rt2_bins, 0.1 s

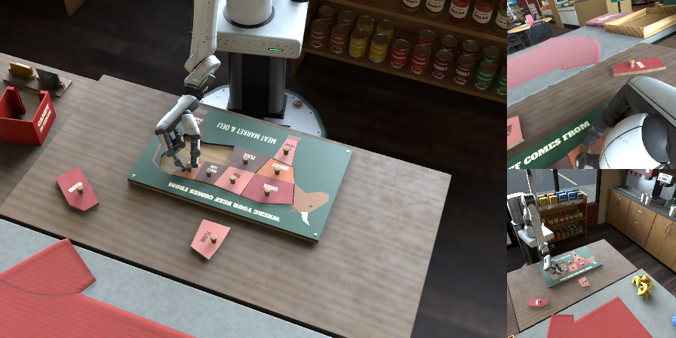R 663 -86 44, 63 40 -67, 52 -85 -1, 3, tips 22 48 176, 23 81 178, 9 64 89, -14 61 80, -31 60 72. Base. Camera 1810 266 1487, -62 -9 -78, -15 99 1

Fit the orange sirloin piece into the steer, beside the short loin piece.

0 128 129 127 128 128 128 255 128 128 128 128 128 128 128 128 128 128 128 128 128 128 128 128 128 128
